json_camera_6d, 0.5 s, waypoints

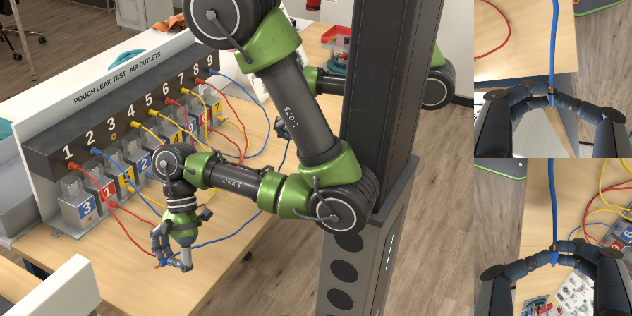R 157 -60 1478, -19 55 82, -95 -30 -2, 5, tips 0 -10 126, 12 12 130, -12 12 131. L -150 226 1092, -31 79 52, 60 59 -54, 5, tips 0 10 125, 12 -11 130, -12 -12 131. Base. Camera 971, -2 -81 -58
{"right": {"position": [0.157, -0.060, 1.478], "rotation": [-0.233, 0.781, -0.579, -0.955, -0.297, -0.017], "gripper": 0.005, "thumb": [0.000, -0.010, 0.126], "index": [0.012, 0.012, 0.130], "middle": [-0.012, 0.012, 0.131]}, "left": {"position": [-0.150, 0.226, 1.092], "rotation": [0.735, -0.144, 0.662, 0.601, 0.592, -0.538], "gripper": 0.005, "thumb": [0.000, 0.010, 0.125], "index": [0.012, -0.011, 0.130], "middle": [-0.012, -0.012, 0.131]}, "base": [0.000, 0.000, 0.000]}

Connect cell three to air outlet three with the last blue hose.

{"right": {"position": [0.101, -0.088, 1.411], "rotation": [0.100, 0.807, -0.581, -0.889, -0.190, -0.417], "gripper": 0.000, "thumb": [0.000, 0.005, 0.116], "index": [0.012, -0.003, 0.121], "middle": [-0.012, -0.004, 0.121]}, "left": {"position": [-0.172, 0.161, 1.073], "rotation": [0.900, -0.001, 0.435, 0.310, 0.704, -0.639], "gripper": 0.000, "thumb": [0.000, -0.005, 0.116], "index": [0.012, 0.003, 0.121], "middle": [-0.012, 0.004, 0.121]}, "base": [0.000, 0.000, 0.000]}
